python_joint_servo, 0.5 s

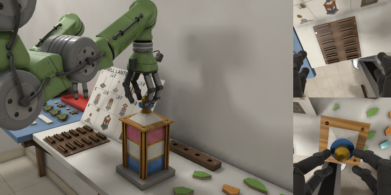R joints -32 2 90 20 122 145 -138, 478 55 273, 0 0 -100, 38 -92 0, 39, tips 19 -27 146, 18 27 146, -18 27 146, -18 -27 146. L joints 36 -36 89 65 73 -163 127, 359 402 224, 0 0 -100, 0 -100 0, 126, tips 18 74 147, 18 -74 147, -18 -74 147, -18 74 147. Torso joints 838. Base. Camera 79 -736 561, 44 84 -30, 89 -46 1
right.servo_j([-0.565, 0.030, 1.566, 0.351, 2.127, 2.538, -2.411])
right.gripper.move(0.039)
right.move_thumb(0.019, -0.027, 0.146)
right.move_index(0.018, 0.027, 0.146)
right.move_middle(-0.018, 0.027, 0.146)
right.move_ring(-0.018, -0.027, 0.146)
left.servo_j([0.633, -0.626, 1.546, 1.138, 1.282, -2.847, 2.219])
left.gripper.move(0.126)
left.move_thumb(0.018, 0.074, 0.147)
left.move_index(0.018, -0.074, 0.147)
left.move_middle(-0.018, -0.074, 0.147)
left.move_ring(-0.018, 0.074, 0.147)
torso.move(0.838)
base.move(0.000, 0.000, 0.000)

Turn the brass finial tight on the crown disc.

right.servo_j([-0.565, 0.036, 1.561, 0.349, 2.128, 2.537, -2.411])
right.gripper.move(0.022)
right.move_thumb(0.019, -0.017, 0.146)
right.move_index(0.018, 0.016, 0.146)
right.move_middle(-0.018, 0.016, 0.146)
right.move_ring(-0.018, -0.017, 0.146)
